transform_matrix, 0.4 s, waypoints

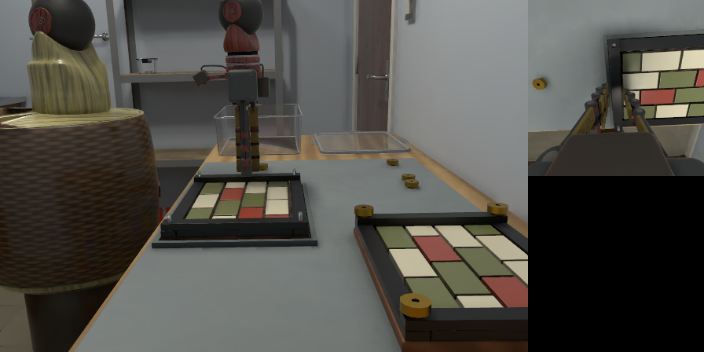R 359 -242 67, 0 0 -100, -32 -95 0, 29. Camera 140 -1132 268, 26 93 -24, 96 -28 -3
matrix: 0.948 -0.320 0.003 0.359 -0.320 -0.948 -0.003 -0.242 0.004 0.002 -1.000 0.067; gripper: 0.029

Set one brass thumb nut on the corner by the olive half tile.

matrix: 0.859 -0.512 0.006 0.390 -0.512 -0.859 -0.004 -0.175 0.007 0.000 -1.000 0.095; gripper: 0.042
